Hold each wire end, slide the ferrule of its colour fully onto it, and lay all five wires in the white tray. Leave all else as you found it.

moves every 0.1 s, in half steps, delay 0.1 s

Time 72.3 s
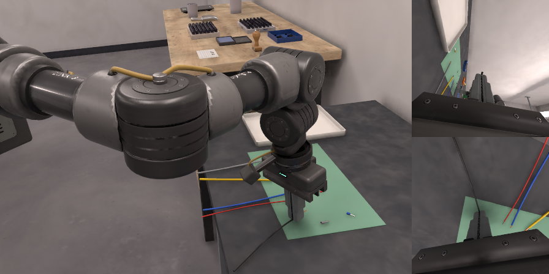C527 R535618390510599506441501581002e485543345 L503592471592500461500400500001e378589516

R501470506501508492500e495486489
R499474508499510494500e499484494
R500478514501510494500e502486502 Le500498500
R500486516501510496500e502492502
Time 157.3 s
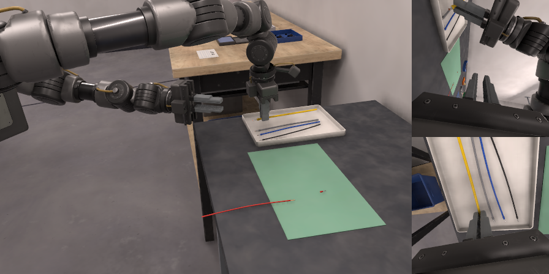C527 R534616497504599514518513403004e495531440 L504592472592500461500400500014e378584514

R498520500
R500524500
R500518502
R500512502
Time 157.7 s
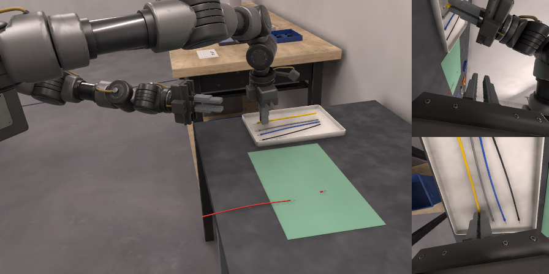C527 R534619497504599514518513403004e494533440 L504592472592500461500400500014e378584514

R500508500500500500510
R500502498500500500506
hold
hold
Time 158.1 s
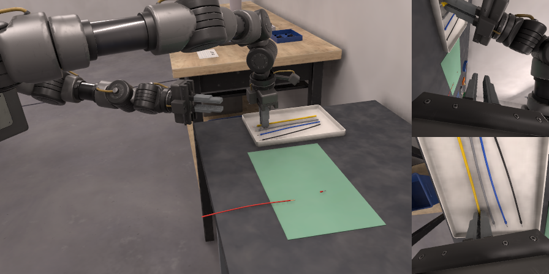C527 R534621497504599514518513403004e494535441 L504592472592500461500400500014e378584514

hold
hold
hold
hold
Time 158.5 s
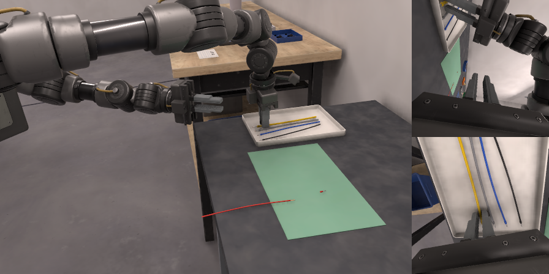C527 R534621497504599514519513403010e494535441 L504592472592500461500400500014e378584514

R500492500
R500482500500496498500
R501470492500482496500
R501464480498468496505
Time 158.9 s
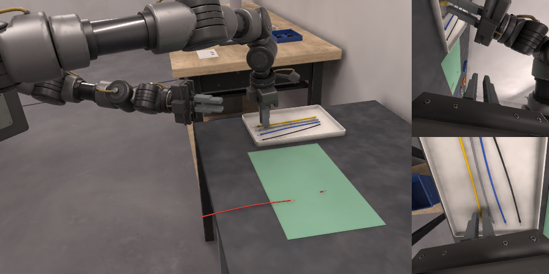C527 R534620497504599514519513403010e494533440 L504592472592500461500400500014e378584514

R507466461495446495500
R511474442493428493500e516456452
R513486426493410491500e519464439
R514494418491400489500e518476435
